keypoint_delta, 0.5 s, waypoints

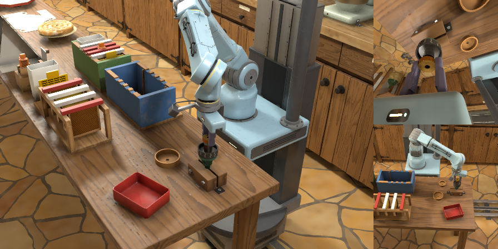R 57 689 1037, 0 100 0, -36 0 93, 30. Base. Camera 1657, 0 53 85, 100 0 0

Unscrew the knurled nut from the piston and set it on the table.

R490500493538500520461500481 B500500500
